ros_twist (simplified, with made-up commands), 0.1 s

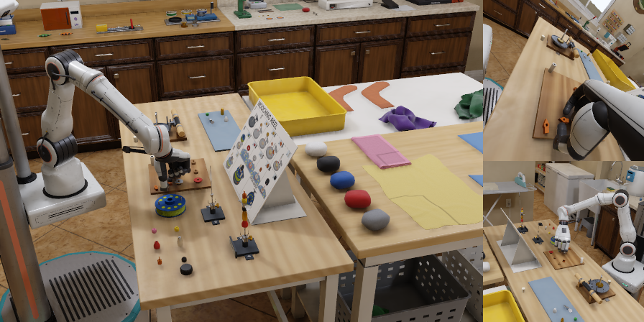R 360 -333 7, 0 0 -100, 68 73 1, 10, tips 24 44 154, 25 89 156, 9 62 105, -14 57 94, -30 56 85. Base. Camera -260 -1877 999, 45 75 -48, 85 -52 -2

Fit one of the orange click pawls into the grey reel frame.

twist: {linear: {x: 0.000, y: 0.000, z: 0.000}, angular: {x: 0.00, y: 0.00, z: 0.00}}
gripper: {position: 0.005}
thumb: {thumb_x: 0.000, thumb_y: 0.020, thumb_z: 0.000}
index: {index_x: 0.000, index_y: -0.020, index_z: 0.000}
middle: {middle_x: 0.000, middle_y: 0.000, middle_z: 0.000}
ring: {ring_x: 0.000, ring_y: 0.000, ring_z: 0.000}
little: {little_x: 0.000, little_y: 0.000, little_z: 0.000}
cmd_vel: {linear: {x: 0.000, y: 0.000}, angular: {z: 0.00}}
